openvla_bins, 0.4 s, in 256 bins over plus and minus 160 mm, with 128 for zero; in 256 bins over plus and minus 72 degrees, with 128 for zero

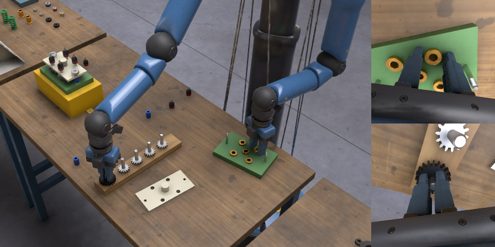R -253 165 1527, 1 73 68, 95 20 -22, 11. L 247 85 1637, 1 73 68, 53 58 -62, 33. Base. Camera 1215, 0 -73 -68

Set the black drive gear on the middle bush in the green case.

129 115 115 128 128 128 1 133 117 118 128 127 127 82 128 128 128
